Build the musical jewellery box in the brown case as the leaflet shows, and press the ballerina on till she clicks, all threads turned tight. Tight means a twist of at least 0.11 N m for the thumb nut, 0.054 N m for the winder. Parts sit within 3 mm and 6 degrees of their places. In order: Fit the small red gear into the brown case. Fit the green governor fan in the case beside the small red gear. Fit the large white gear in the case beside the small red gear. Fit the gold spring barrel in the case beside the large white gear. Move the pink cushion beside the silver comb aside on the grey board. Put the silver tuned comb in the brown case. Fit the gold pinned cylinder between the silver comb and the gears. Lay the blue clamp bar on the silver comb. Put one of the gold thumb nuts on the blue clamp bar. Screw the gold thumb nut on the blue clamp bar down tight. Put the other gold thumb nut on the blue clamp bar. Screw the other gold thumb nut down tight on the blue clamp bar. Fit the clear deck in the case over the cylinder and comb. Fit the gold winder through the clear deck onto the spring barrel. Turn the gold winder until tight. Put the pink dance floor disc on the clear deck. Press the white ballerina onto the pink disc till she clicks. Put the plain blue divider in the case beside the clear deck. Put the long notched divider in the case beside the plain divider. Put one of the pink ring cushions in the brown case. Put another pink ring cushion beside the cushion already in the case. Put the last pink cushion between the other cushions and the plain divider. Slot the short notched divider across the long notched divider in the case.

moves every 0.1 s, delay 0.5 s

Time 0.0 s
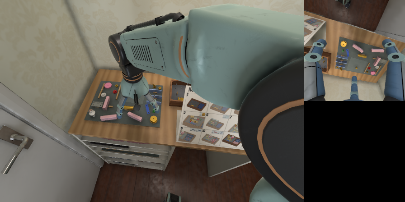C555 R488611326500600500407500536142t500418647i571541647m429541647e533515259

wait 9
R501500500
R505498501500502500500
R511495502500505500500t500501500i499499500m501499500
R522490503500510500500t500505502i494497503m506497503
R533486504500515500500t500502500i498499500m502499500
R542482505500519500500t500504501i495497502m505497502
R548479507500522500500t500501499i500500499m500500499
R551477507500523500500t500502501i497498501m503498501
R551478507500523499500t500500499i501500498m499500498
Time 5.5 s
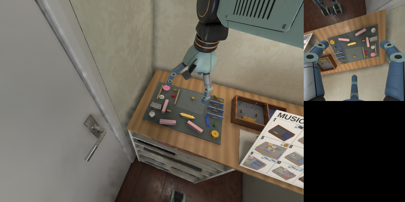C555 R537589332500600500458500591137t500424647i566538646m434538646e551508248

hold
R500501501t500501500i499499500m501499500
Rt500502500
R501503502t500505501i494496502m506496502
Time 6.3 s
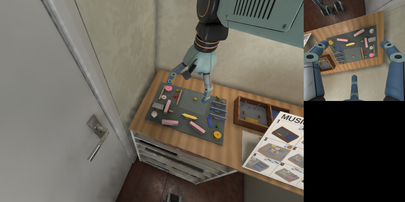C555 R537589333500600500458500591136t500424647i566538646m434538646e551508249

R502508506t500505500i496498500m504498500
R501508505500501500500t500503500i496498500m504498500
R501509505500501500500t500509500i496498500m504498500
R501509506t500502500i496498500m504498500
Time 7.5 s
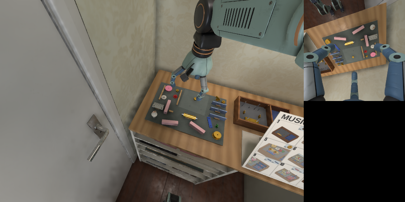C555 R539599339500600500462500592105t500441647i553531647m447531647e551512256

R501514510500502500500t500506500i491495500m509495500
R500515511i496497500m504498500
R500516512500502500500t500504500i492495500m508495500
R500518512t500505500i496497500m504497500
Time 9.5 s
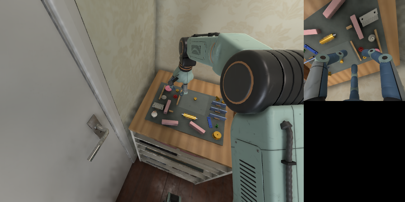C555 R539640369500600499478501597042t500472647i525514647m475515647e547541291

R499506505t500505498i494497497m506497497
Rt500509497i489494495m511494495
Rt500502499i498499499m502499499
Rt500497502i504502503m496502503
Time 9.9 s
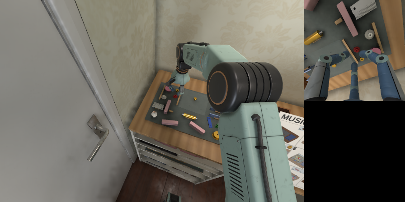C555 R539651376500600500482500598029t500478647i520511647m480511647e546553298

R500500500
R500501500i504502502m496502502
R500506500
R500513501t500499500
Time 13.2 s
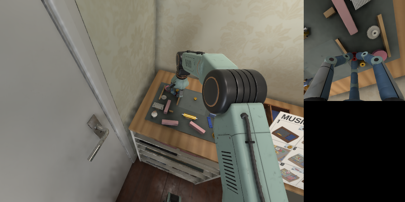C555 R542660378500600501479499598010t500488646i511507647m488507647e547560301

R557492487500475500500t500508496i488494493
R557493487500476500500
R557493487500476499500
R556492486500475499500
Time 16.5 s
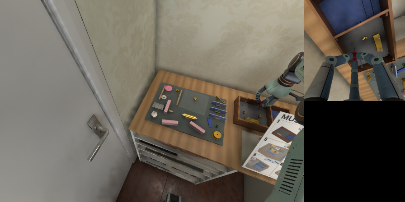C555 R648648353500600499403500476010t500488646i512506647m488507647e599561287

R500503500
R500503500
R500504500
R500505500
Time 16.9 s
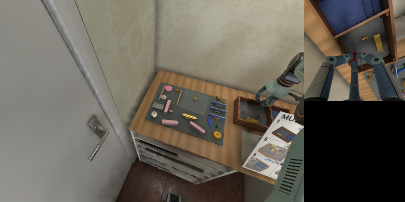C555 R648649353500600499403499476010t500488646i511507647m488507647e599561287

R500505500
R500506500
R500506500
R500506500
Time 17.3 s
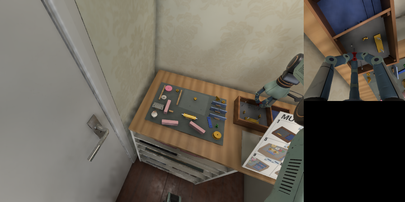C555 R648650353500600499403499476010t500488646i511507647m488507647e600561287

R500506500
R500506500
R500506500
R500506500
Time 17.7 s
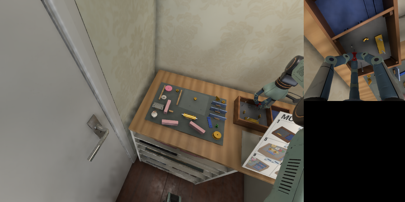C555 R648652353500600499403500476010t500488646i511507647m488507647e600562287

R500506501
R500505501
R500505500
R500506500
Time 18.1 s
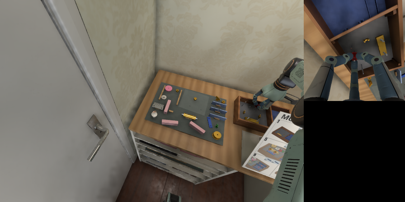C555 R648655353500600499403499476010t500488646i511507647m488507647e600564287

R500507500
R499506500
R499506500
R500506500
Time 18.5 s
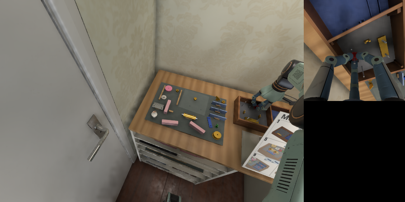C555 R648657353500600499403499476010t500488646i511507647m488507647e600565288

R500506500
R500505500
R500503500
hold
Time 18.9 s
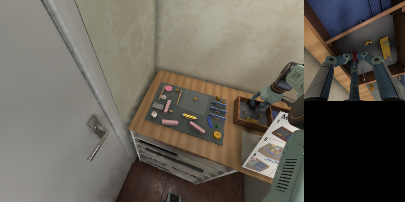C555 R648660353500600499403500476010t500488646i511507646m488507647e601566288

hold
Rt500503499i496498498m505497498
Rt500501500i500499500m501500500
Rt500498500i502501500m498501500
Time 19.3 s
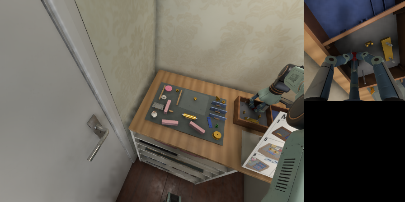C555 R648662353500600499403499476010t500488646i511507646m488507647e601567289

Rt500496500i504502500m496502500
hold
hold
Rt500499500
Rt500499500
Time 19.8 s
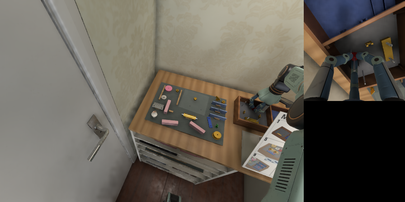C555 R648662353500600499403499476012t500487647i512507647m488507647e601567289

Rm500500499
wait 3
R500493500
R500485500
R500475500
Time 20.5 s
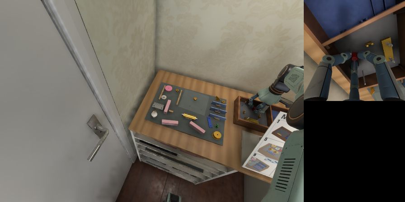C555 R648662353500600499403499476020t500483647i515509647m484509646e601567289

R499468500
R494470502500501500500
R485480504500502500500t500499500
R469490509500504500500
R454496513500507500500
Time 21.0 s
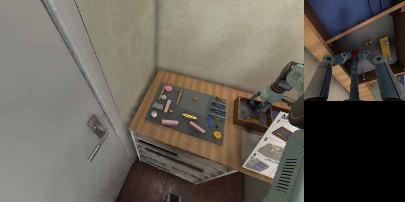C555 R648656353500600499403500476020t500483647i515509647m484509646e600564288

R445502514500508500500
R440505511500509501500i501501500
R439507502500510501500
R440507490500511500500t500499500m499501500
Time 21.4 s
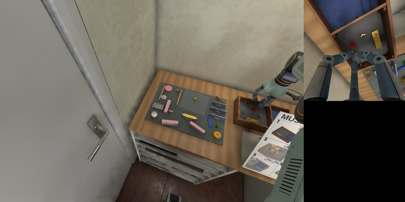C555 R644647354500600499402500479020t500482647i515509647m484509646e598559287

R446507474500511500500i501500500
R453507462500511501500t500499500i501500500
R462506454500510501500
R471505453500509500500
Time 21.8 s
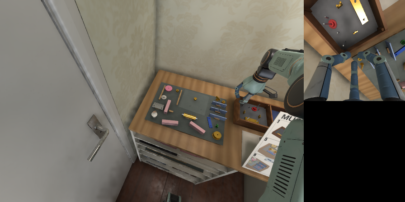C555 R620648359500600499400500491021t500482647i516509647m484509646e587551289

R479505457500507500500
R485504465499505501500
R491503476499503501500
R495502487499502500500
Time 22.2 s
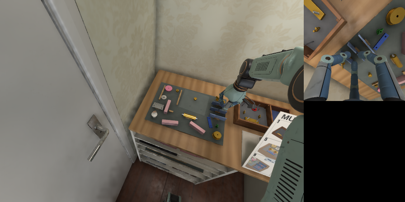C555 R597651347500600500400500508023t500481647i517510647m483510646e575537284

R497501494
R499500498
hold
hold
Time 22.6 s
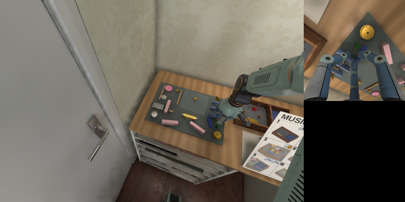C555 R589653330500600501402500517023t500481647i517510647m483510646e571527275

R500506500500503500500
R500513500500507500500
R501520500500508500500
R501524500500508500500
R501521500501505500500
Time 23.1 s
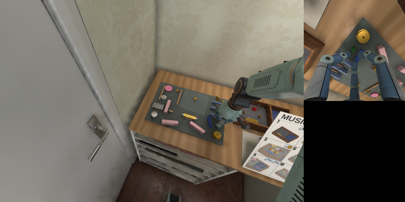C555 R588654328500600500402500519023t500481647i517510647m483510646e570525274

R500513500
R500506500
R500502500500500500500
R500500500
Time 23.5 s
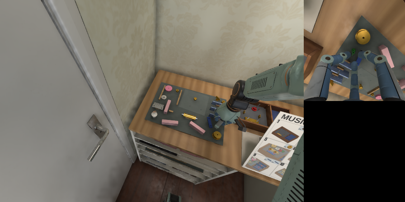C555 R588660328500600500404500528023t500481647i517510647m483510646e572530278

Rt500505500i496498500m504498500
hold
Rt500505500i496498500m504498500
Rt500505500i495497500m504497500
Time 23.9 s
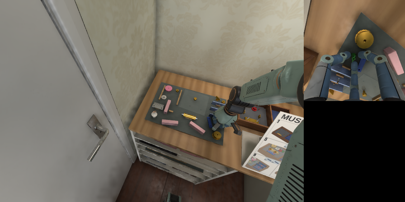C555 R588665328500600500405500531023t500481647i517510647m483510646e572532280

Rt500505500m504497500
Rt500505500i495497500m504497500
Rt500502499i498499499m501499499
Rt500505497i494496496m505497497
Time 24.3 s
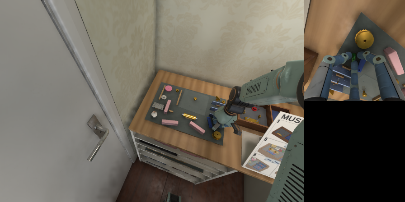C555 R588665328500600500405500531015t500485647i514508647m487508646e572532280

Rt500506496i493495495m507496496
Rt500506497i494495496m506496497
Rt500505498i497496498m501498499
Ri497495498
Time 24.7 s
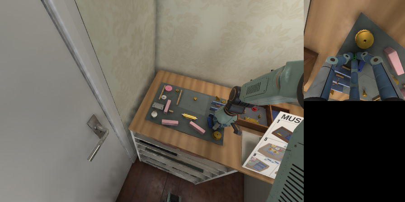C555 R588665328500600500405500531009t500488648i511507648m489507647e572532280

hold
R500499500m501497499
R500493500
R500485500500501500500
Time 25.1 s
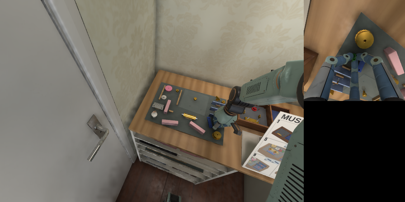C555 R588665328500600500405500531006t500489647i509507646m492506645e572532280

R503472502500503500500
R508460505500506500500
R520456511499516501500
R532461519499526501500t500507497i497494498
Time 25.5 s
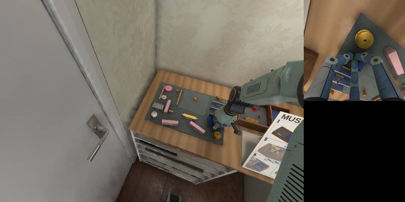C555 R588664328500600500405500531006t500488647i509506646m491506645e572532279

R544474526500535500500
R550488529500541500500i496493497m502496499
R554497530499543500500
R555500529499544500500
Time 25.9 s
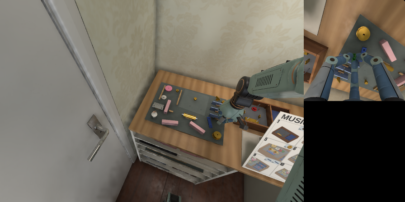C555 R592649330500600500409500542006t500488647i509506646m491506645e572525273

R557501526500544499500
R556500521501543499500
R556501514501542499500
R554502507500540499500
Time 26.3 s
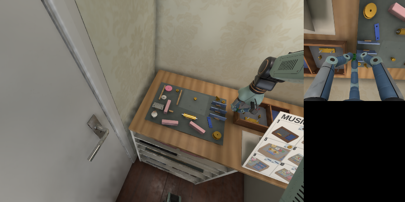C555 R610641341500600500440500580006t500488647i509506646m492506646e577529275

R544506503500532499500
R534510500501524499500
R519511500501513499500t500508496m500496499
R508510500501505499500t500507496i497495497m499497499
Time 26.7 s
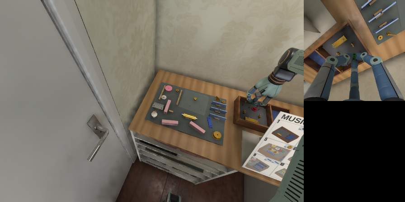C555 R637641351499600499509501600006t500488647i509506646m492505646e593548284

R502506500500502499500t500506497i498495498m499498500
hold
hold
hold
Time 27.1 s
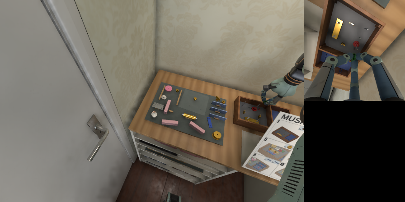C555 R652645352500600499544501590006t500488647i509506646m492505646e601560285

R500505501
R500511501
R501518501
R501521500500501501500
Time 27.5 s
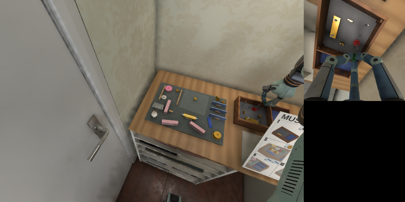C555 R653646351500600499546501589007t500488647i509506646m491506646e601561285

R500518500
R500511500
R500505500
R500502500
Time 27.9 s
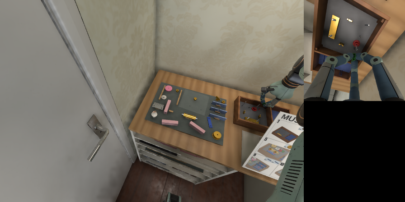C555 R653649352500600499546501589007t500488647i509506646m491506646e602562286

hold
hold
Rt500505498i496497498m503498498
R500501500
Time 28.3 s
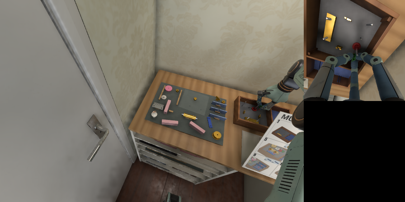C555 R653656352499600499547501588007t500488647i509506646m491506646e603567287

R500502500
R500502500
R500502500
R500503500
R500503500
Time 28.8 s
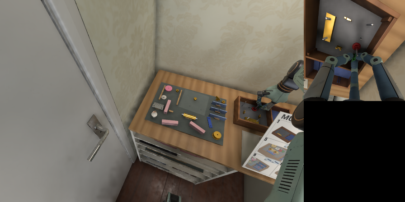C555 R653656352499600499547501588006t500488647i509506646m491506646e603567287

R500503500
R500504500
R500505500
R500505501
